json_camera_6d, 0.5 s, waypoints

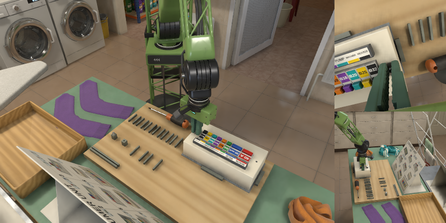R 101 76 863, 3 75 66, -76 -41 51, 8. Base. Camera 720, -3 -75 -66
{"arm": {"position": [0.101, 0.076, 0.863], "rotation": [-0.653, 0.511, -0.559, -0.757, -0.414, 0.505], "gripper": 0.008}, "base": [0.000, 0.000, 0.000]}

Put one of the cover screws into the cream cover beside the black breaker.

{"arm": {"position": [0.100, 0.075, 0.865], "rotation": [-0.998, 0.061, -0.031, -0.064, -0.654, 0.753], "gripper": 0.000}, "base": [0.000, 0.000, 0.000]}
